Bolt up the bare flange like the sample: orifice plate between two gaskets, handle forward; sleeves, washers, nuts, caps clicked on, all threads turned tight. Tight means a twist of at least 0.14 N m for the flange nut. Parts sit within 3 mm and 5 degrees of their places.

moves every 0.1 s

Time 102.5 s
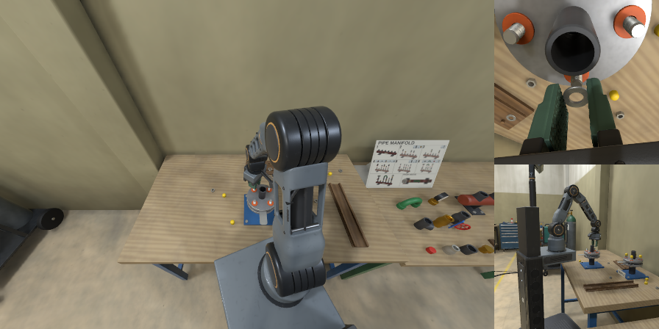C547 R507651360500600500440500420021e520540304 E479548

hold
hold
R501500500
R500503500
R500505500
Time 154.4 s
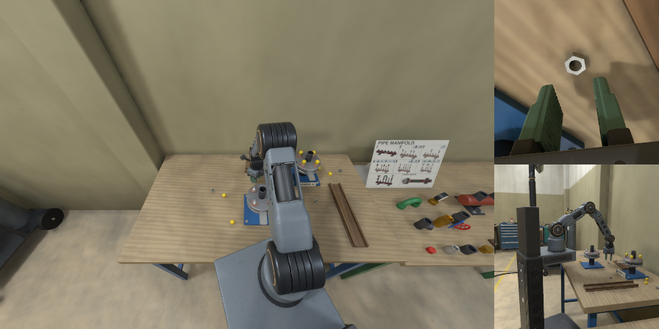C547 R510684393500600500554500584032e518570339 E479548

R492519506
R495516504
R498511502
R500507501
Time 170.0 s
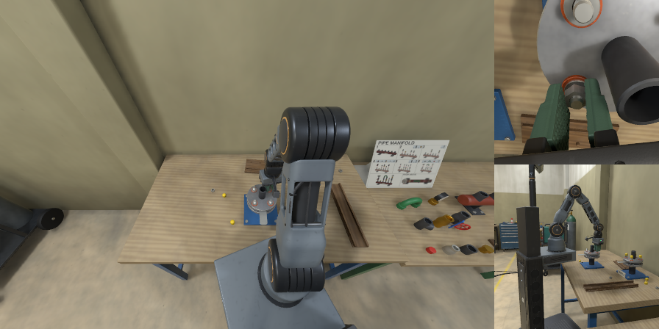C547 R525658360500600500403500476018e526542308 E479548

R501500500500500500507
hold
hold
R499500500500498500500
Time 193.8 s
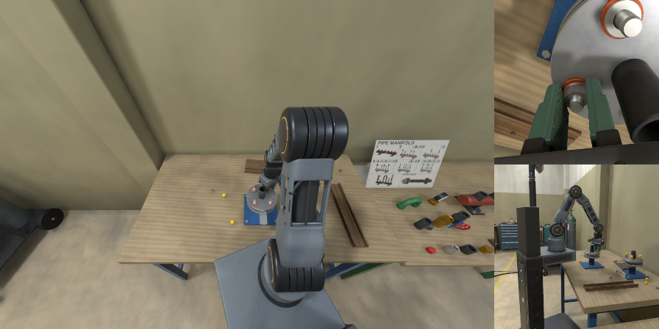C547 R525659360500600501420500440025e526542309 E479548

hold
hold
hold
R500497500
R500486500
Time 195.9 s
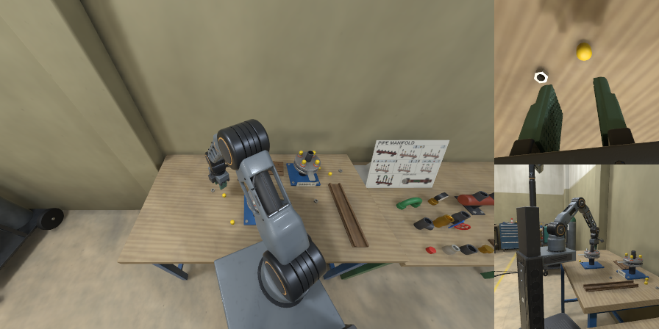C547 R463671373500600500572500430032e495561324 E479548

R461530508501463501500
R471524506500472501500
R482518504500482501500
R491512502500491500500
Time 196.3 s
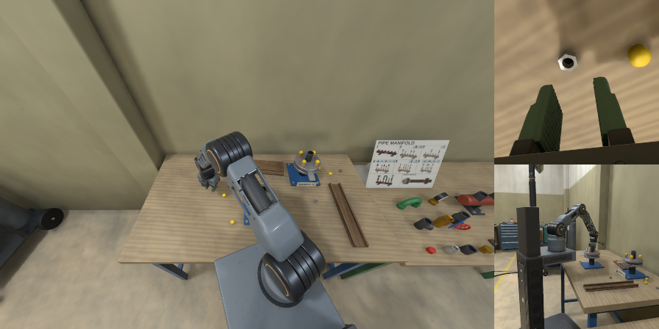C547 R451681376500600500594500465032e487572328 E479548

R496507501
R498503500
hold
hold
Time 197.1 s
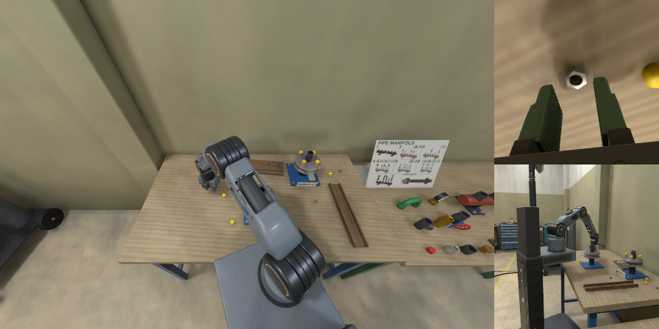C547 R450687378500600500595500467032e485577330 E479548

R502515505
R501511502
R500507501
R500503501
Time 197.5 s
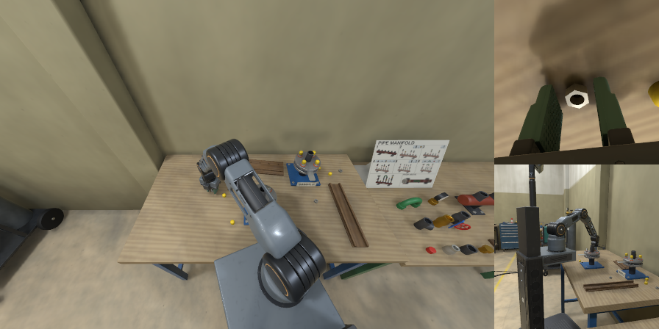C547 R450692379500600500594500467032e485581332 E479548

hold
hold
R500500500500500500468
hold
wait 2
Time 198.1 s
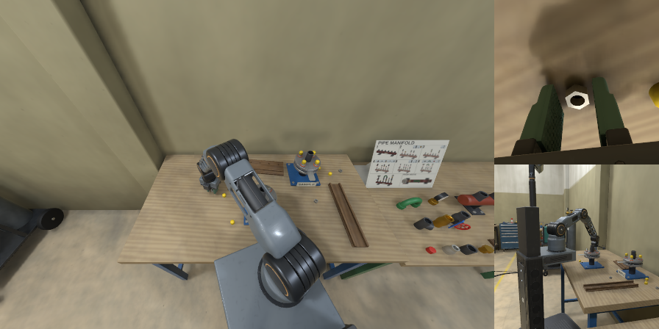C547 R450692380500600500595500467026e485581332 E479548

hold
hold
hold
hold
R501487499
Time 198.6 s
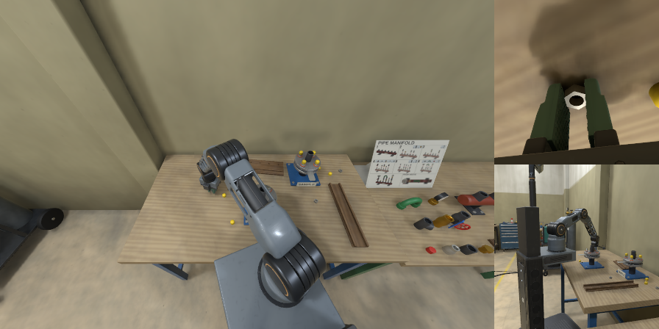C547 R450692380500600500595500467018e485581332 E479548

R503474498500498500500
R511467493501487500500
R522468486500475500500
R529471481500466500500
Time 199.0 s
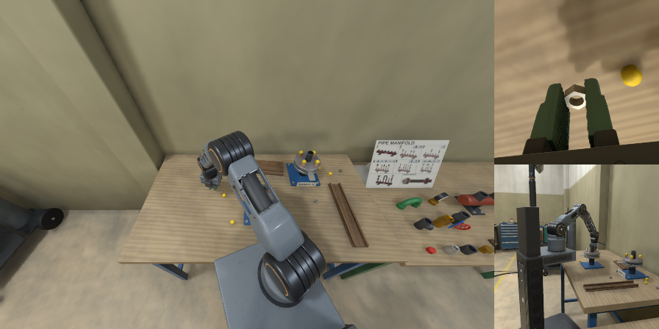C547 R455680376500600501599500485018e489570328 E479548

R532474479500462500500
R533476478500461500500
R534476478499461499500
R534477478500461499500
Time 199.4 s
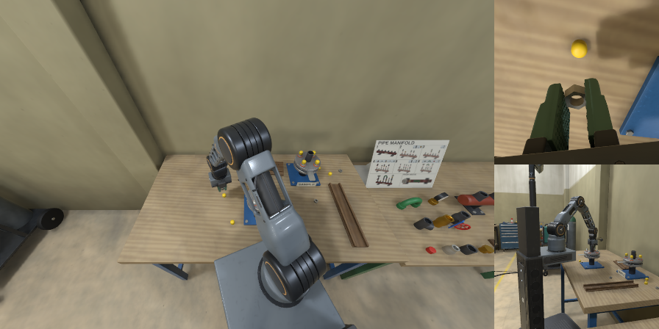C547 R467670368499600501594501534018e498556320 E479548

R534477478500460500500
R534477477500460500500
R534476478500461500500
R534477478500461499500
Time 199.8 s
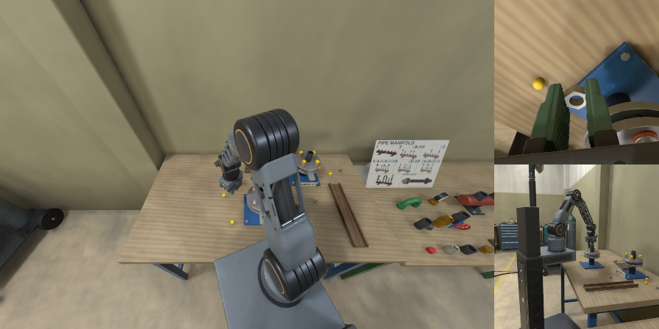C547 R483659358499600501555500584018e508545309 E479548

R534477478500461499500
R534478477500460499500
R535480477499461500500
R534485478499464500500
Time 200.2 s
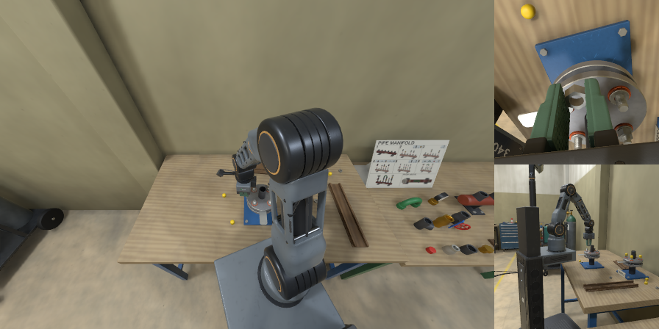C547 R498650348499600500500500600018e518537296 E479548

R530491481500468500500
R520500487500476499500
R511507493500485499500
R504508498500492500500
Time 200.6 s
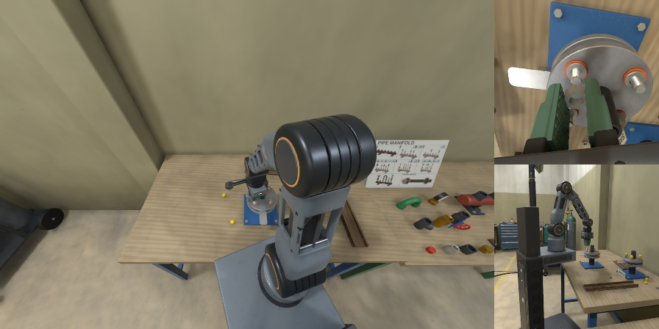C547 R507650342500600500465500594018e522535289 E479548

R502506500500496500500
hold
hold
hold
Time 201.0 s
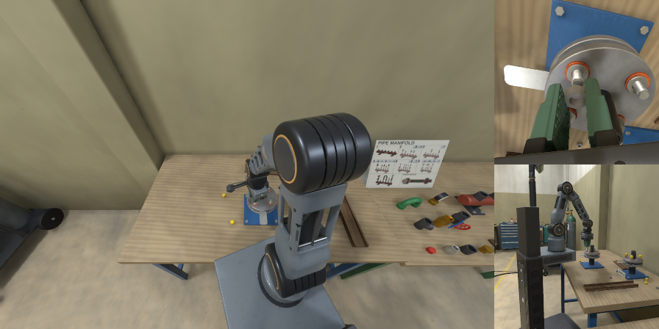C547 R507651342500600500461500592018e522536291 E479548

hold
R500501500
R500504500
R500505500
R500506500
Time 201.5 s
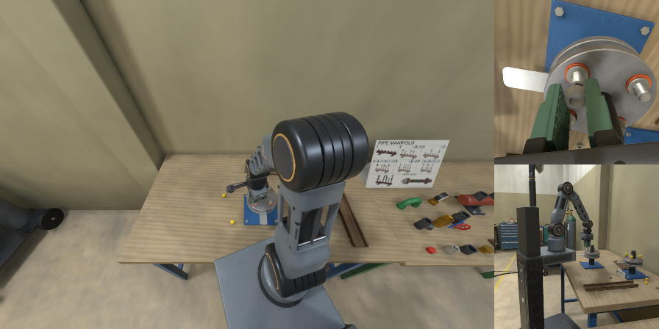C547 R507652342500600500461500592018e521536292 E479548

R500506500
R500506500
R500505500
R500505500
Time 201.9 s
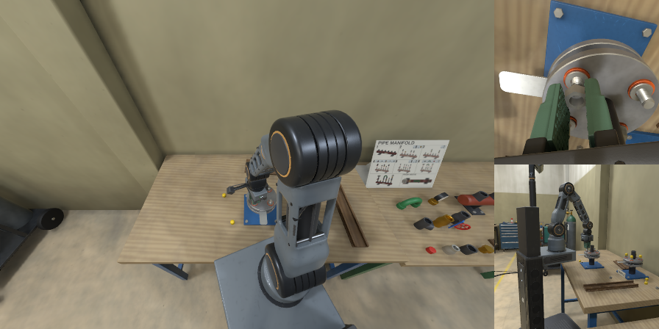C547 R507655342500600500461500592018e521536294 E479548

R500506500
R500506500
R500506500
R500505500
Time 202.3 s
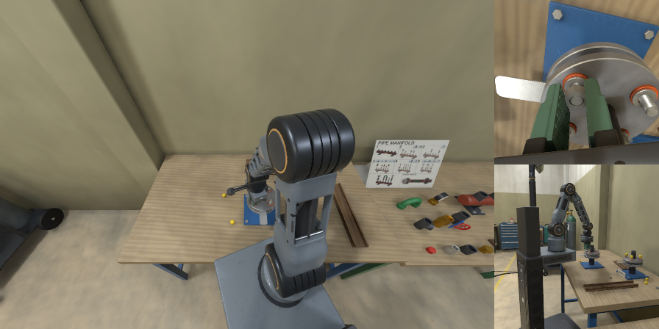C547 R507657342500600500461500592018e520537296 E479548

hold
R500500500
hold
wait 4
R500500500500521500500
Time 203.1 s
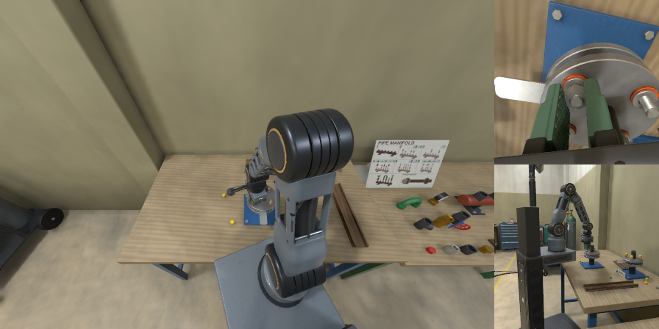C547 R507657342500600500461500592018e520537297 E479548

R500500500500543500500
R500500500499552500500
R500500500499552500500
R500500500499552500500
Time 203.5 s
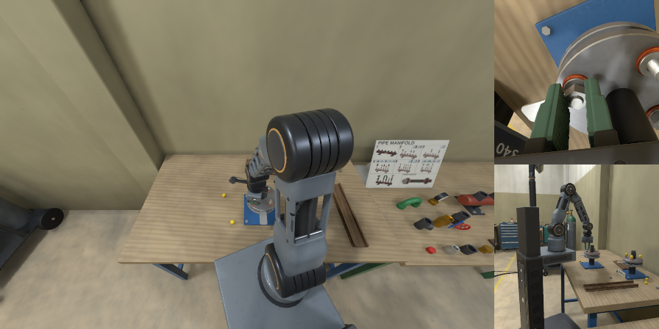C547 R507657342500600500528500596018e520537297 E479548

R500500500499552500500
R500500500499553500500
R500500500499553500500
R500500500499552500500
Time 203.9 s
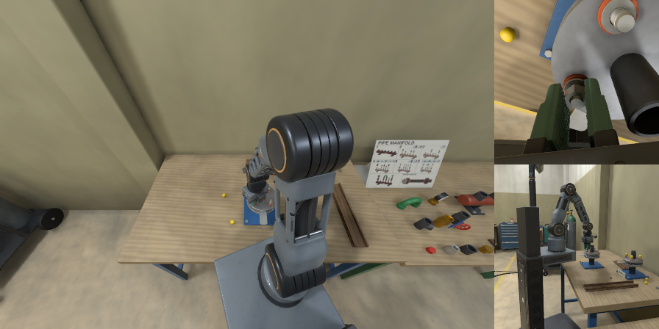C547 R507657342500600500582500558018e520537297 E479548

R500500500499552500500
R500500500500553499500
R500500500500553499500
R501500500500553500500
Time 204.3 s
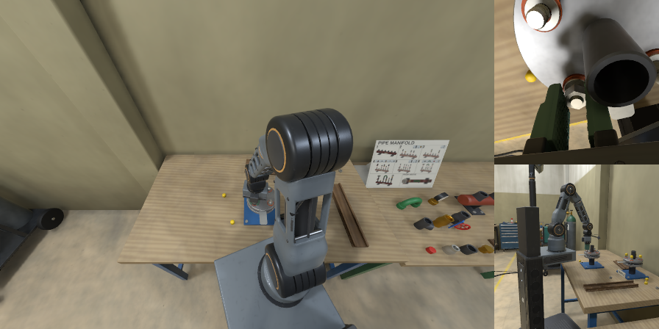C547 R507658342500600500597500475018e520537297 E479548

R501500500500552500500
R501500500500552500500
R501500500499552500500
R501500500499553500500
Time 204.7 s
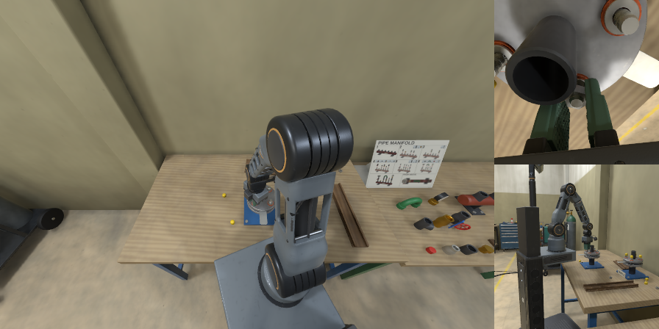C547 R507658342499600500553500415018e520537297 E479548

R501500500500553499500
R501500500500553499500
R501500500500552499500
R501500500499552500500
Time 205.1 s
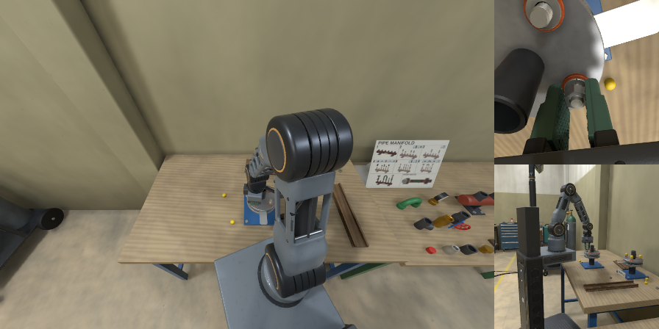C547 R507658342500600500479500402018e520537297 E479548

R501500500499552500500
R501500500500553499500
R501500500500549499500
R501500500500531500500
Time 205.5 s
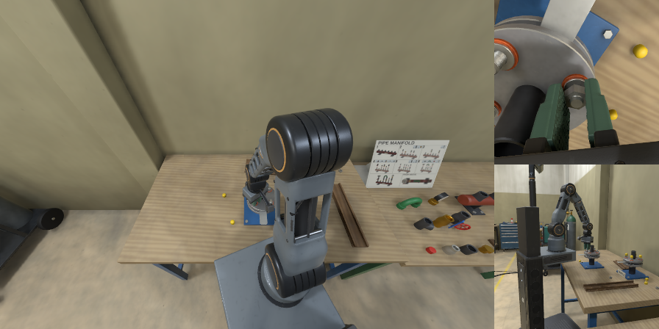C547 R507658342500600500418500443018e520537297 E479548

R501500500500512500500
hold
hold
R501500500500500500510
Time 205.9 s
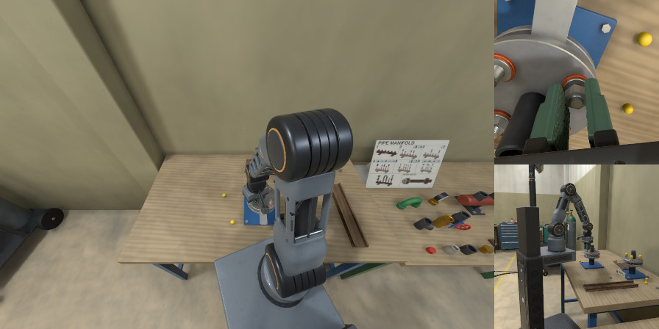C547 R507658342499600500412500453018e520537297 E479548

R501500500500500500507
hold
hold
hold
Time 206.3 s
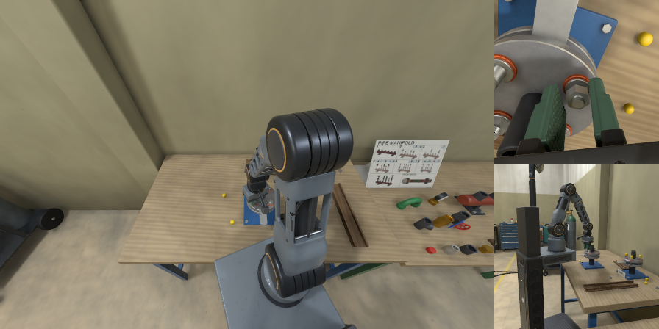C547 R507658342499600500412500453025e520537297 E479548

hold
R499500500500496500500
R500500500500477500500
R500500500500457500500
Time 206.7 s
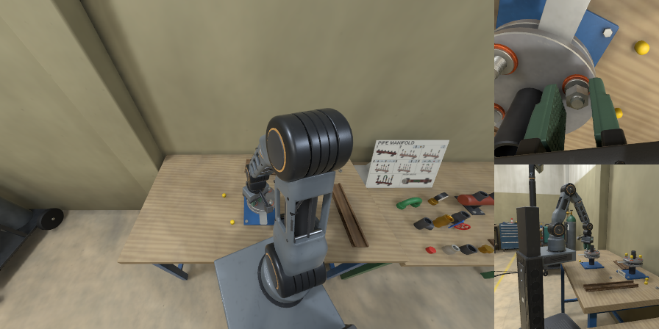C547 R507658342500600500419500441025e520537297 E479548

R500500500500447500500
R500500500500445500500
R500500500500445500500
R500500500500445500500
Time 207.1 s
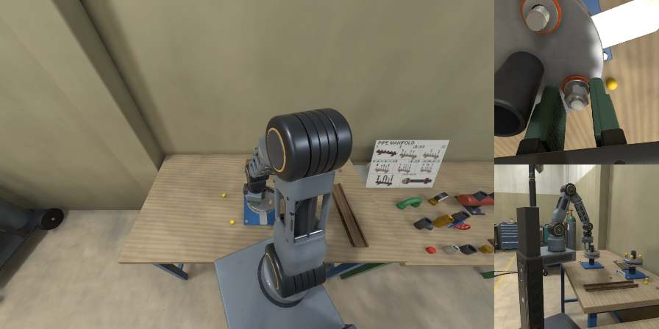C547 R507658342500600500484500401025e520538297 E479548

R500500500501445500500
R500500500500445501500
R500500500500445501500
R500500500500445500500
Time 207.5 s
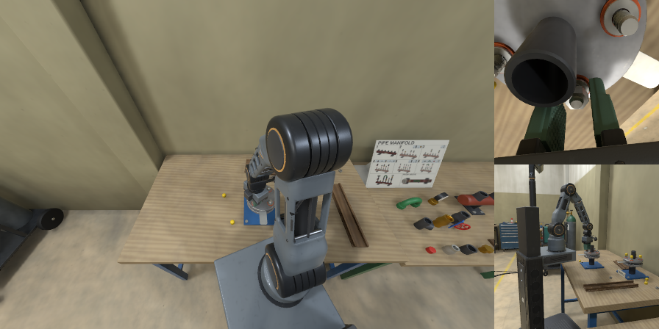C547 R507658342500600500568500427025e520537297 E479548

R500500500500445500500
R500499500500445500500
R500500500500445500500
R500500500500445500500
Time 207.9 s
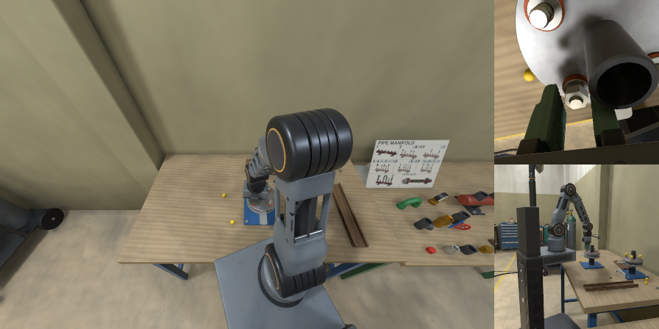C547 R507658342500600500600500498025e520537297 E479548

R500500500500445500500
R500500500500445501500
R500500500500445501500
R500500500501445500500
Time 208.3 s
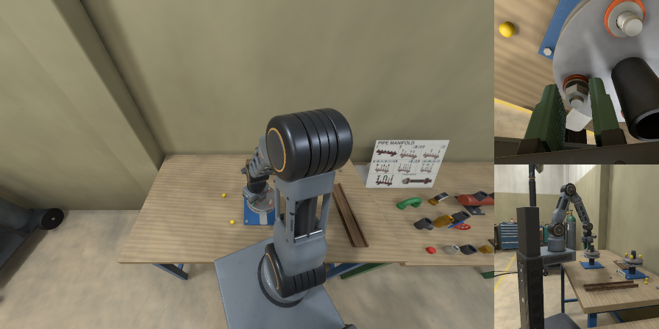C547 R507658342500600500571500571025e520537297 E479548

R500500500501445500500
R500500500500445500500
R501500500500445500500
R500500500500445500500
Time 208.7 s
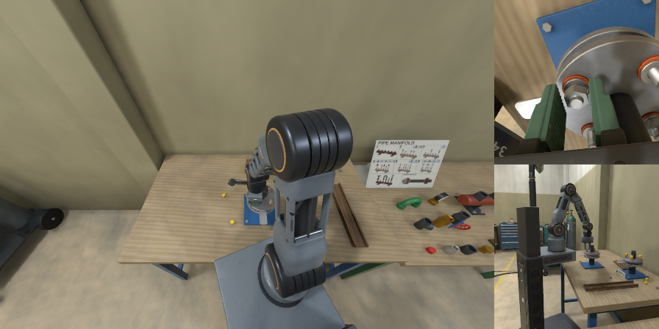C547 R507658342500600500508500600025e520537297 E479548

R500500500500445500500
R500500500500445500500
R500500500500445500500
R500500500500448500500
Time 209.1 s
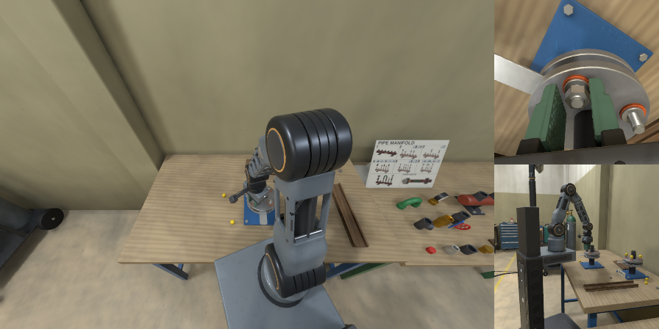C547 R507658342500600500434500575025e520537297 E479548

R500500500500467501500
R500500500500488501500
hold
hold
R500500500500500500475
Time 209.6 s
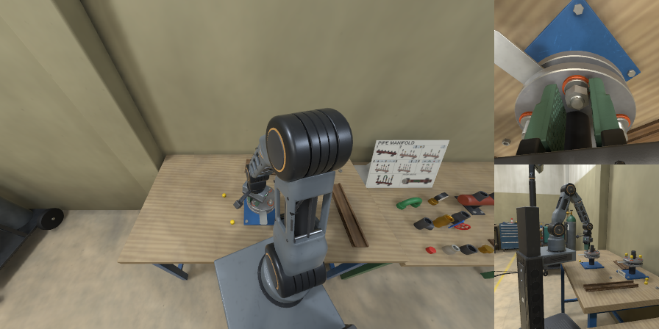C547 R507658342499600500415500552025e520537297 E479548

hold
hold
hold
hold
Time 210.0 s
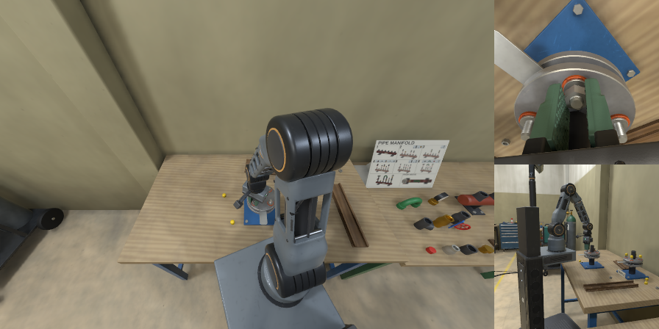C547 R507658342499600500415500552018e520537297 E479548

hold
R501500500500512499500
R501500500500534499500
R501500500500549500500
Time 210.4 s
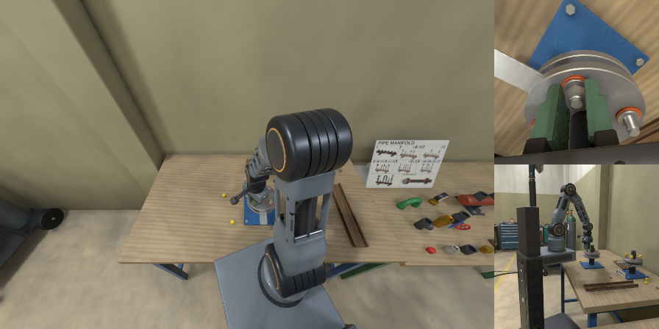C547 R507658342500600500435500576018e520537297 E479548

R501500500500554500500
R501500500500555500500
R501500500499556500500
R501500500499556500500
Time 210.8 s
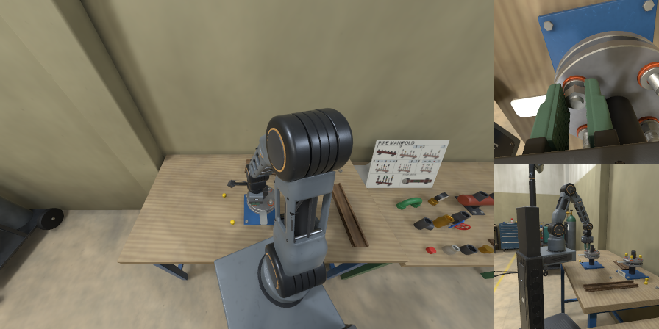C547 R507658342499600500510500599018e520537297 E479548

R501500500499555499500
R501500500499555499500
R501500500500555500500
R501500500500555500500
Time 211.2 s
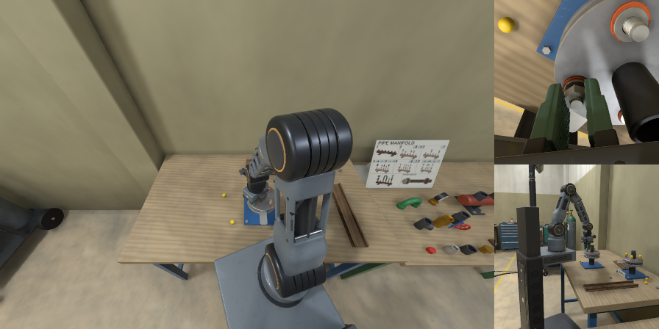C547 R507658342500600501579500562018e520537297 E479548

R501500500499555500500
R501500500499555500500
R501500500499555500500
R501500500500555499500
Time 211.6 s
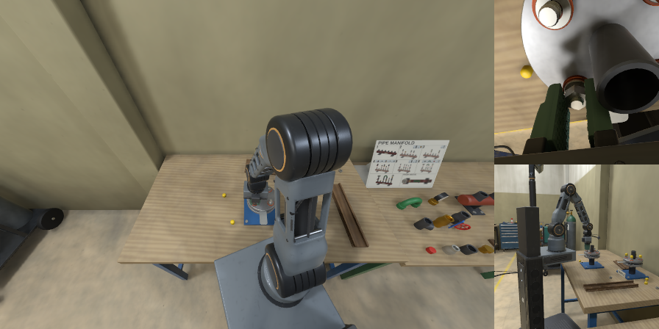C547 R507658342500600500599501486018e520538297 E479548

R500500500500556499500
R500500500500556500500
R500500500499555500500
R500500500499555500500
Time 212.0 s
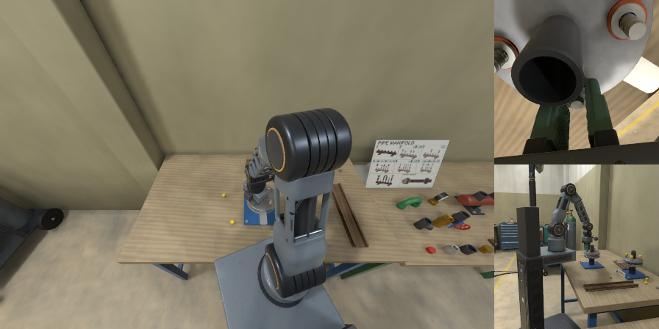C547 R507658342500600500558500419018e520538297 E479548

R500500500500555500500
R500500500500555500500
R500500500500555500500
R500500500500556500500
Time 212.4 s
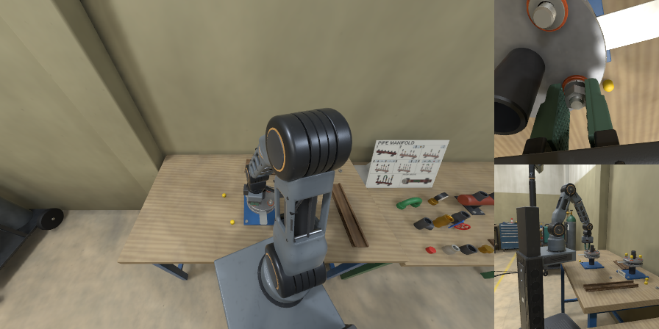C547 R507658342500600500482500402018e520538297 E479548

R500500500500555500500
R500500500499555500500
R500500500499555500500
R500500500500543500500
